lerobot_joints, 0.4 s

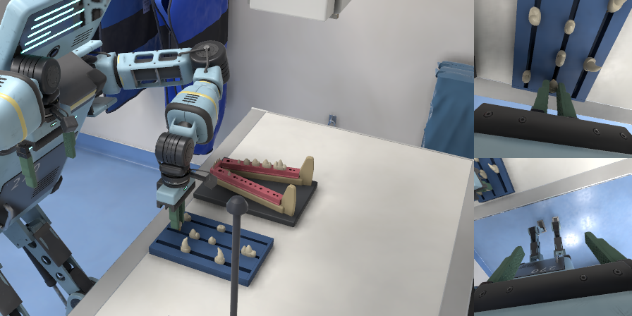R joints 149 36 -74 130 -48 98 -79, 271 -125 296, 0 0 -100, 0 -100 0, 110. L joints 129 29 -107 114 -86 75 -94, 435 93 54, 0 0 -100, 5 -100 0, 15. Torso joints 391. Base. Camera 1052 -907 1015, -35 76 -55, 90 44 3
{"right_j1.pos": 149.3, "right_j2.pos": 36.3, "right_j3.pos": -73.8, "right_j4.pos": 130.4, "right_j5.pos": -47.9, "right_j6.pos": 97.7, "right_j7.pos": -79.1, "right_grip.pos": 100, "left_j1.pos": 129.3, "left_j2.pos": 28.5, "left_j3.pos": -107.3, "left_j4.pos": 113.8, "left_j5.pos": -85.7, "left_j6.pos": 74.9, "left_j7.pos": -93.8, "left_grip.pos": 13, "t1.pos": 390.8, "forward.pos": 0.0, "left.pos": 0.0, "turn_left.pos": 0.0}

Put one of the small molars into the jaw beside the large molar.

{"right_j1.pos": 148.9, "right_j2.pos": 36.3, "right_j3.pos": -74.1, "right_j4.pos": 130.7, "right_j5.pos": -48.3, "right_j6.pos": 97.5, "right_j7.pos": -79.1, "right_grip.pos": 100, "left_j1.pos": 136.5, "left_j2.pos": 35.5, "left_j3.pos": -106.0, "left_j4.pos": 111.3, "left_j5.pos": -77.3, "left_j6.pos": 80.0, "left_j7.pos": -71.4, "left_grip.pos": 0, "t1.pos": 393.2, "forward.pos": -0.2, "left.pos": -0.1, "turn_left.pos": 0.0}
